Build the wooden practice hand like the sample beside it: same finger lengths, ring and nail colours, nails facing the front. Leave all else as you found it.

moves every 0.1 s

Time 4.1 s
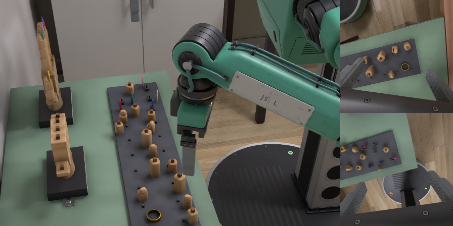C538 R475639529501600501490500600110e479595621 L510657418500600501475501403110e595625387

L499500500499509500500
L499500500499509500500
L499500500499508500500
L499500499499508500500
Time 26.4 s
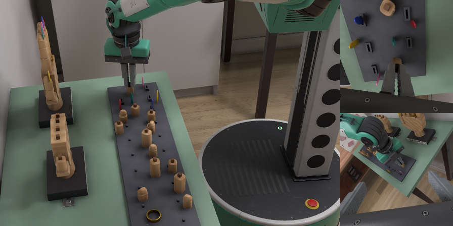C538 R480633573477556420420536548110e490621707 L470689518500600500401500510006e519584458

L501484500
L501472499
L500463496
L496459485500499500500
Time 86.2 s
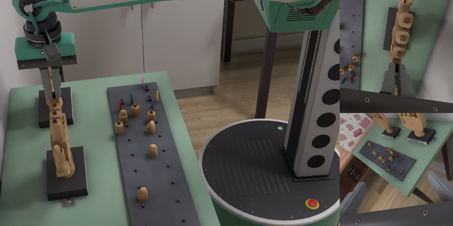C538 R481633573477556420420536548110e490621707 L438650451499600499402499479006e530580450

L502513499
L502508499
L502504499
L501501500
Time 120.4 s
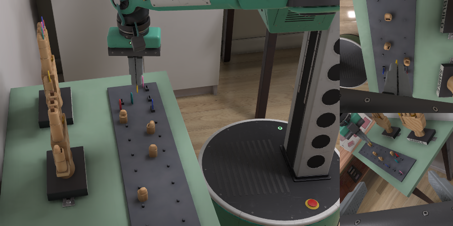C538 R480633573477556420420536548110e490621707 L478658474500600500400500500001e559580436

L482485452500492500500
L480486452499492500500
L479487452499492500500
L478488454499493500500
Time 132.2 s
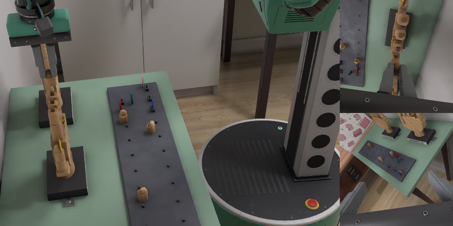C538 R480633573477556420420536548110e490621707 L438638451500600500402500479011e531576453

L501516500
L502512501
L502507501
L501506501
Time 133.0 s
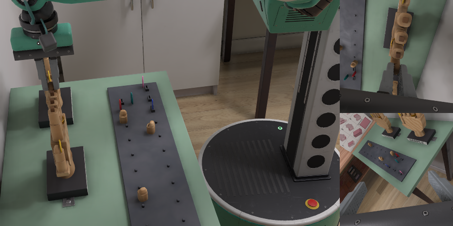C538 R481633573477556420420536548110e490621707 L438644451499600499402499479011e530578451

L502517500
L502518500
L501517500
L501513499
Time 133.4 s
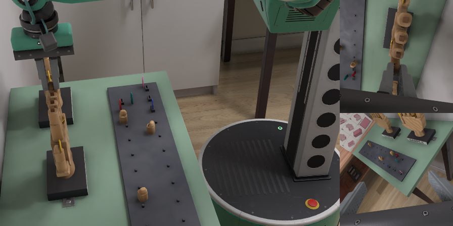C538 R481633573477556420420536548110e490621707 L438644451499600499402499479011e530578451

L502508499
L502504500
L502500500
hold
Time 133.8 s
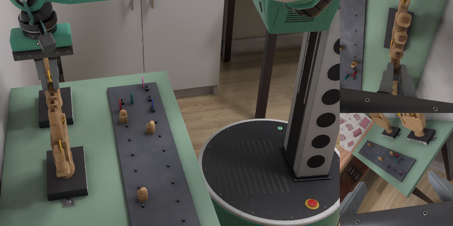C538 R480633573477556420421537548110e490621707 L438644451500600500402500479011e530578451

hold
L501499501
L501498501499500500510
L501498501500500500509
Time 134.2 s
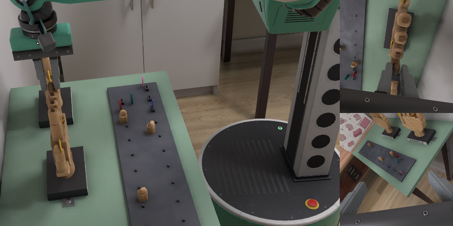C538 R480633573477556420420536548110e490621707 L438644451500600499402500479021e530578451

L502498501500500500500
hold
L501497501
L501493501
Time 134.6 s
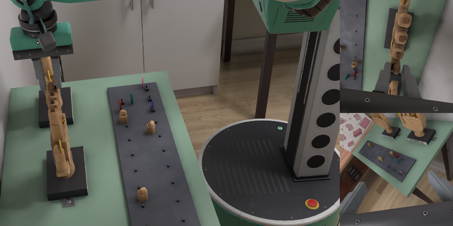C538 R480633573477556420420536548110e490621707 L438644451500600499402500479020e530578451

L502487501500501500500
L509484503500502500500
L518486508500505500500
L531496515500514500500
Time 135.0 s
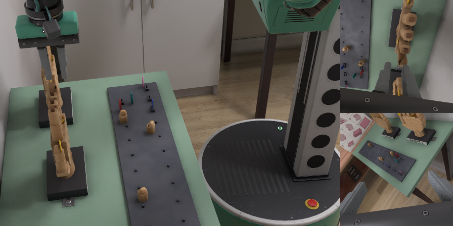C538 R480633573477556420420536548110e490621707 L443638453500600499401500486020e534576450

L539507523500524500500
L539518528500535500500
L534526531500544500500
L528530531500548500500
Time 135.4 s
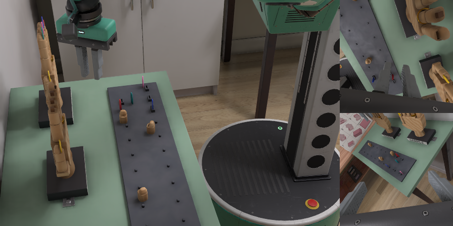C538 R481633573477556420420536548110e490621707 L458648466500600499409500541020e546578442

L522532531500549500500
L519534531500550499500
L517537530500549499500
L514540530501546500500
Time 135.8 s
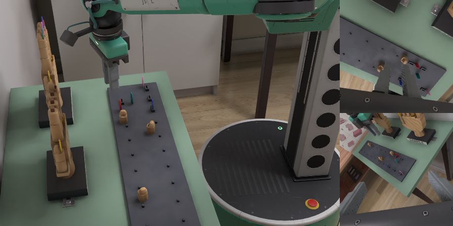C538 R480633573477556420420536548110e490621707 L465664479500600499460501592020e546584439

L511542529501541500500
L509541525500530500500e480502509
L506536518500518500500e481499510
L503525511501509500500e486502507
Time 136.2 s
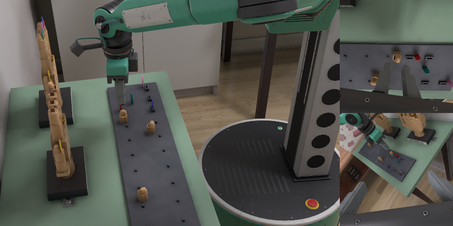C538 R480633573477556420420536548110e490621707 L468681488500600499498501600020e539586442

L502516505501504500500
L501507501
hold
hold
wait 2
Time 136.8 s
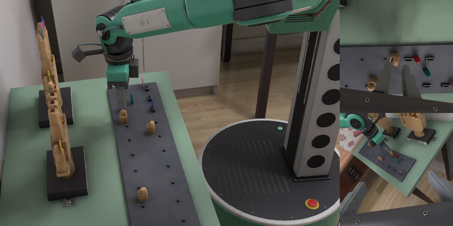C538 R480633573477556420420536548110e490621707 L468684489500600500500500600020e537587442

hold
L500499500
hold
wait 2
L502503500
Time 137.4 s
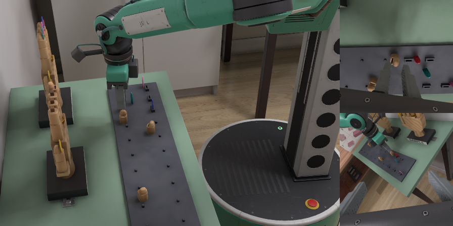C538 R480633573477556420420536548110e490621707 L468684488500600500500500600020e537587442

L502507500
L502511500
L501512501
L501511501
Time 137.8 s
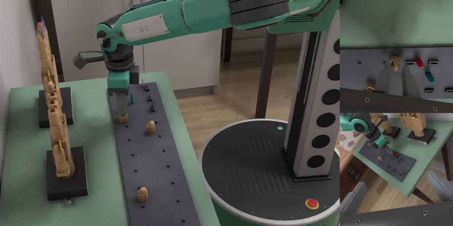C538 R480633573477556420420536548110e490621707 L468689488500600499500501600020e536589443

L501508501e493497505
L501505501e493493507
L501502501500500500480e494493507
hold
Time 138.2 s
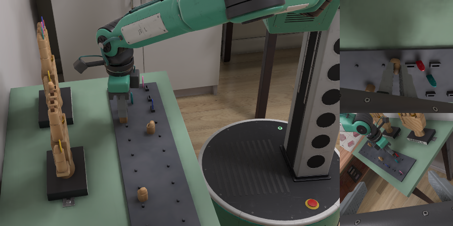C538 R480633573477556420420536548110e490621707 L468691489500600500500500600011e534587445

hold
hold
L501498500
L501493500
L501484501
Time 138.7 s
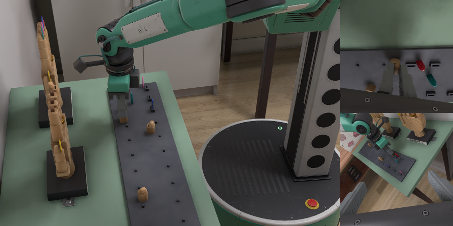C538 R480633573477556420420536548110e490621707 L468690488500600500500500600011e534586445

L501471500500499500500
L501459498499497500500
L499452494499489500500
L496449489500480500500
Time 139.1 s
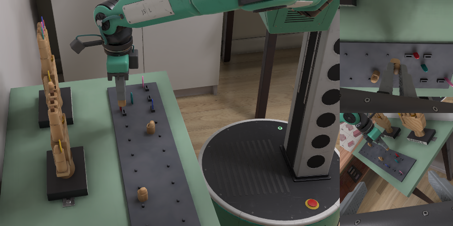C538 R481633573477556420420536548110e490621707 L468674487500600499492501600011e540581444

L492451482500469500500
L490454477500461500500
L489458474500456500500
L488461473499454500500
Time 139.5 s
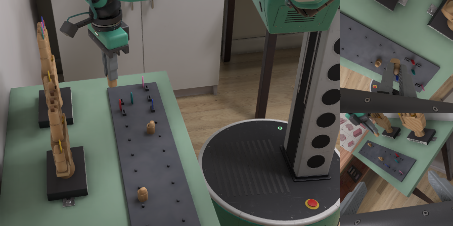C538 R480633573477556420420536548110e490621707 L464656479500600500449500586011e547574444

L486464472499453500500
L484466470500453500500
L482469467500454500500
L479469465499457500500
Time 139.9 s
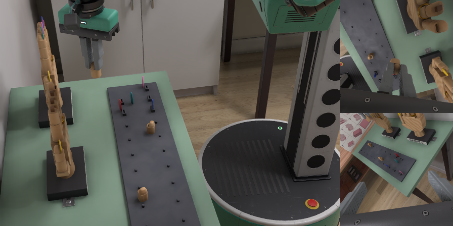C538 R480633573477556420420536548110e490621707 L457640464500600500403500524011e547568448

L476471464499464500500
L473475466499472500500e477503510
L473482471500483500500e473510508
L474490477500493501500
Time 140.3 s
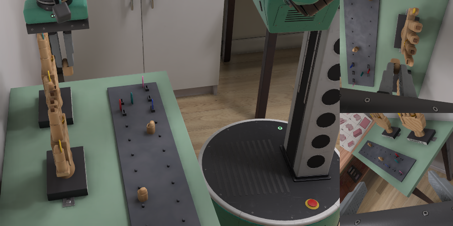C538 R480633573477556420420536549110e490621707 L446629449501600500402501481011e539568452

L480496486
L487498494
L494499499
hold
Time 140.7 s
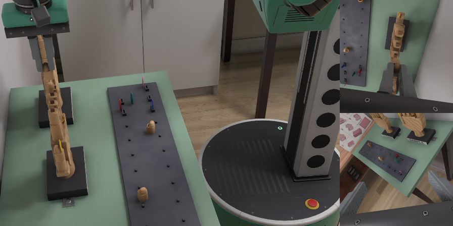C538 R480633573477556420420536548110e490621707 L439628445500600500402500480011e532570455

hold
hold
L501505500
L501512500500499500500
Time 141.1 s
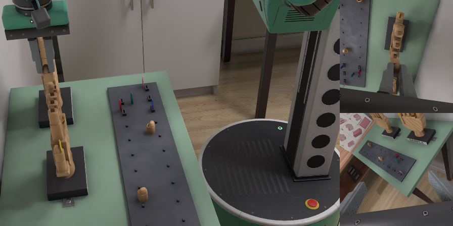C538 R481633573477556420420536548110e490621707 L439630445500600500402500480011e532571455

L501516500
L502515500
L502511501
L501507502
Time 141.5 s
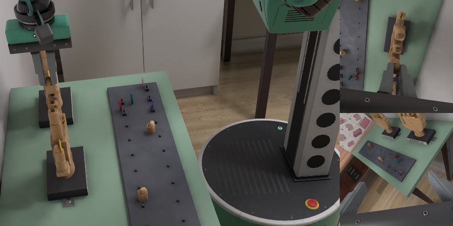C538 R480633573477556420420536549110e490621707 L439637444500600500402500479011e532573453

L501507501
L501508501
L501511501
L501515500
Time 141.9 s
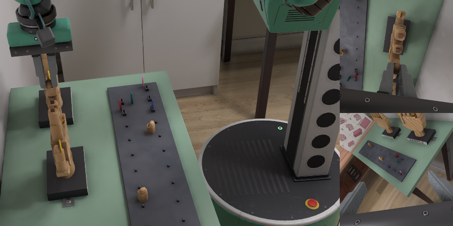C538 R481633573477556420420536548110e490621707 L439638445499600499402499479011e532574453

L501517500
L501518500
hold
hold
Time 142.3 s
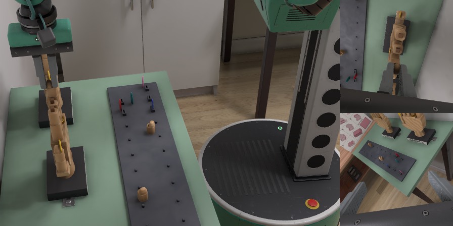C538 R481633573477556420420536548110e490621707 L439639445499600499402499479011e531574453

L501513499
L501508499
L501504499
L502501499
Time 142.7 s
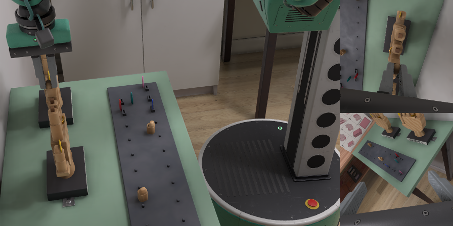C538 R480633573477556420421537548110e490621707 L439639445500600500402500479011e531574453

L502500499
hold
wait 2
L501499500
L501498500500500500510
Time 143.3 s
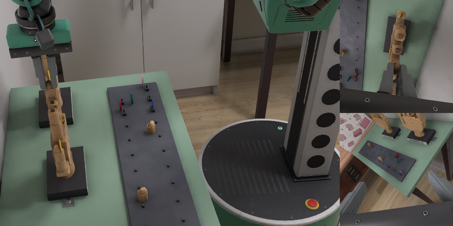C538 R480633573477556420420536548110e490621707 L439639444500600500402500479011e532574453

L501498501500500500509
hold
L501498501499500501500
L501497500
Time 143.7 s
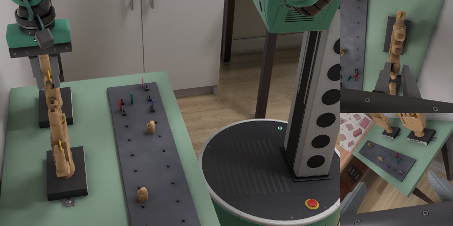C538 R480633573477556420420536548110e490621707 L439638444500600500402500479020e532574453

L502493501
L503489501
L508486501500499500500
L516486501500497500500
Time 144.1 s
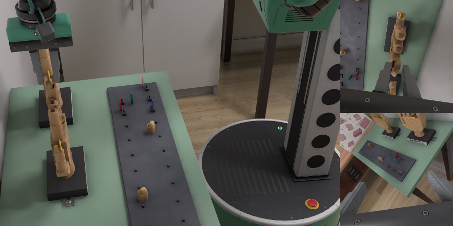C538 R480633573477556420420536548110e490621707 L440635444499600500402499479020e534572452

L529494499500490500500e523491491
L540504496500482500500
L545515491500472500500
L543524487500463500500
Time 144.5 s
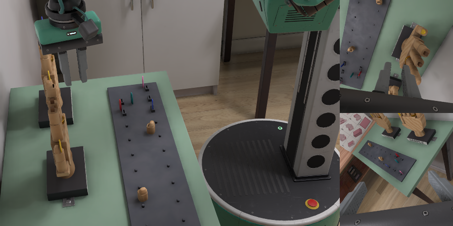C538 R481633573477556420420536548110e490621707 L455636443499600499411499454020e548570446

L538529485500457500500
L534531485500454499500e522503490
L530532485501454499500e517502493
L527533484500453500500e514504494
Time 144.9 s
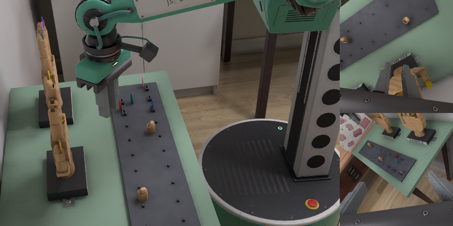C538 R480633573477556420420536548110e490621707 L470650436500600500459500409020e560571440

L525535482500453500500e510505495
L524538481500455500500e506506495
L521541481500460500500e502508495
L519542483500465500500e498510495
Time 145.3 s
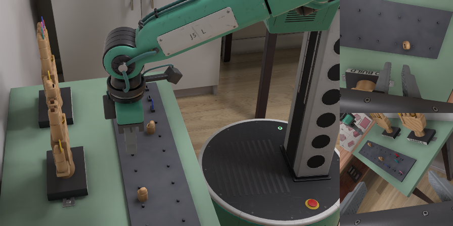C538 R481633572477556420420536548110e490621707 L480668428500600500523500403020e565574438

L515538486500475500500e495511495
L510532490500485500500
L506522494500493500500
L503513498
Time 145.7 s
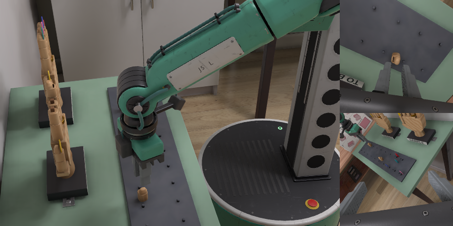C538 R480633572477556420420536549110e490621707 L485682423500600500548500412020e564579436

L501505501
hold
hold
hold
hold
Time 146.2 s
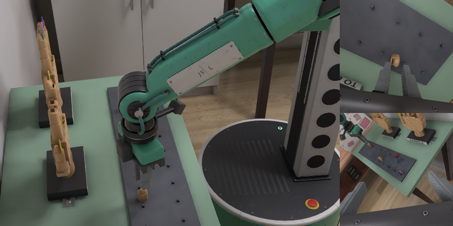C538 R480633573477556420420536548110e490621707 L485684423500600500548500412020e563579435

L501502500
L501506500
L501510500
L501511501
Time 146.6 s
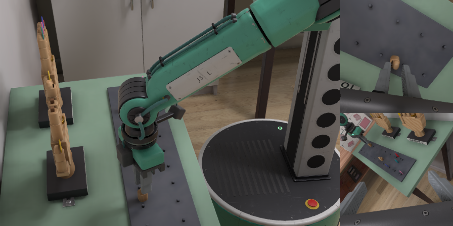C538 R480633572477556420420536549110e490621707 L485688422500600500548500412020e562581435

L501510501
L501508501
L501504501
L501501501499500500480
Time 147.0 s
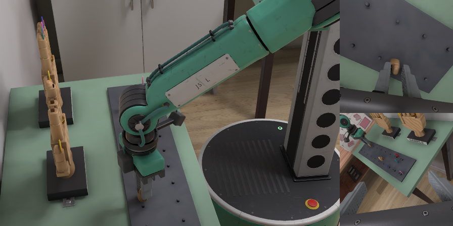C538 R480633572477556420420536548110e490621707 L485691422500600500548500412018e561583435

hold
hold
hold
L500498501
L501493501
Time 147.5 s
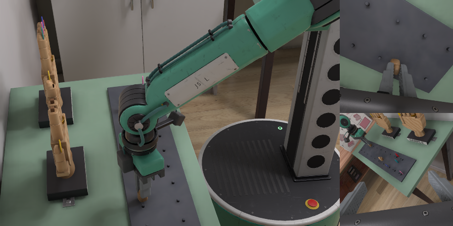C538 R480633572477556420420536549110e490621707 L485691422501600499548499412011e560582435

L501485501
L500472502500504500500e505489504
L498461503500510500500e507486505
L494453505500520500500e508488504
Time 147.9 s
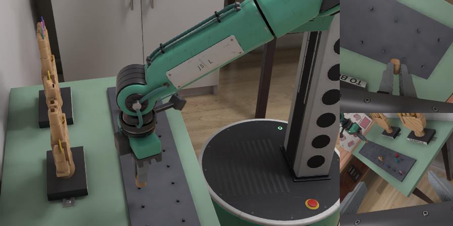C538 R481633573477556420420536548110e490621707 L484678423500600499538499408011e564578436

L490451508500530500500e505491503
L486452510500538499500e498493504
L482455511500543500500e494495504
L481459511500544500500
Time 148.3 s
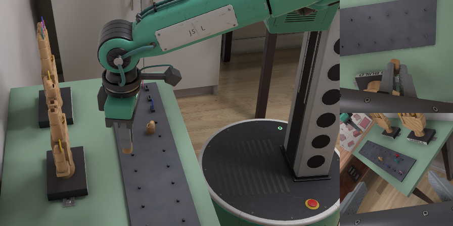C538 R480633573477556420420536548110e490621707 L477658427500600500481500402011e565575437

L480461512500545500500
L478463513500546500500
L475465514500546500500
L471466515499544500500
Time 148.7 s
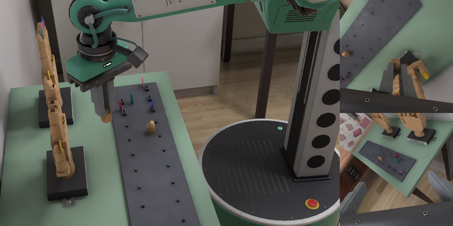C538 R481633572477556420420536549110e490621707 L466643432500600500424500436011e559573440

L468466516499541500500
L464468515500535500500
L462472514501527500500
L464481511500515501500
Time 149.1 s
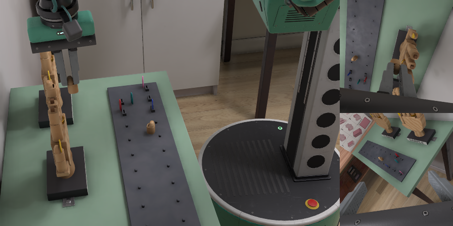C538 R480633573477556420420536549110e490621707 L452631437501600500403501474011e544571447

L469488507500506501500
L478494503
L487498500
L495500500
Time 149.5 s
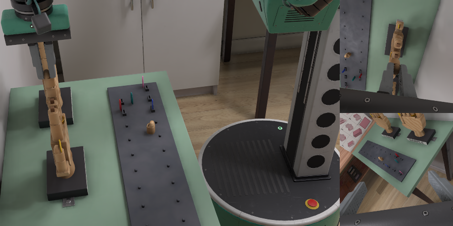C538 R480633573477556420420536548110e490621707 L441628438500600500402500479011e533572453

hold
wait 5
L502498501
hold
hold
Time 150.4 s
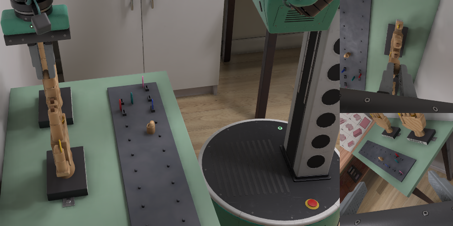C538 R480633573477556420420536548110e490621707 L441628438500600500402500479011e533572453

hold
L501503501
L501507500e497501502
L501510500500501501500
L501511501
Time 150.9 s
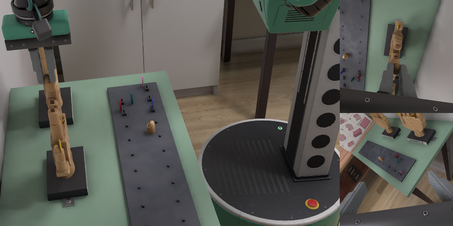C538 R480633573477556420420536548110e490621707 L441631438499600500402499480011e533572453

L501512501
L501510500
L501508501
L501506501
